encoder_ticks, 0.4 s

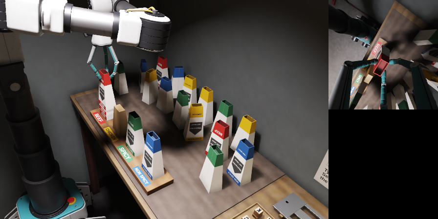R joints 79 31 -91 117 -101 89 -95, 351 -21 1033, -1 -1 -100, 100 1 -1, 33, tips 0 -25 199, 18 12 199, -18 12 199. Torso joints 518. Base. Camera -37 -1039 1616, 46 67 -58, 84 -55 3
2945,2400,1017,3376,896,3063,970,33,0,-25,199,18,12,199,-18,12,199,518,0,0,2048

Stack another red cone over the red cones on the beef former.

2945,2400,1017,3377,895,3063,970,65,0,-41,199,35,20,200,-35,20,200,518,0,0,2048
